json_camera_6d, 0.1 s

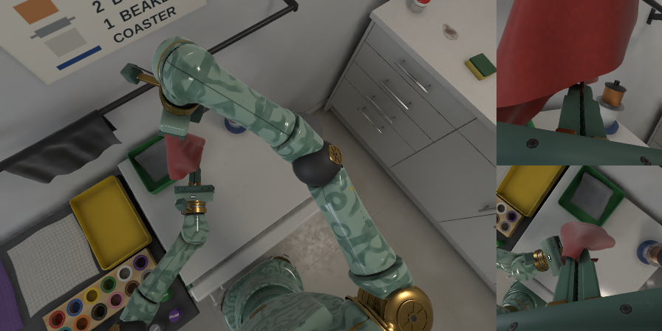R -162 -84 567, -34 26 90, 9 -95 31, 2. L -162 -8 797, -4 -97 22, 100 -3 1, 2. Base. Camera 1795, 0 -31 -95
{"right": {"position": [-0.162, -0.084, 0.567], "rotation": [-0.935, -0.188, -0.300, 0.092, -0.947, 0.307], "gripper": 0.002}, "left": {"position": [-0.162, -0.008, 0.797], "rotation": [0.002, -0.222, -0.975, 0.999, -0.035, 0.010], "gripper": 0.002}, "base": [0.000, 0.000, 0.000]}

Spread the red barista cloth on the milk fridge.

{"right": {"position": [-0.162, -0.084, 0.567], "rotation": [-0.935, -0.187, -0.300, 0.091, -0.947, 0.307], "gripper": 0.000}, "left": {"position": [-0.162, -0.008, 0.797], "rotation": [0.002, -0.222, -0.975, 0.999, -0.035, 0.010], "gripper": 0.004}, "base": [0.000, 0.000, 0.000]}
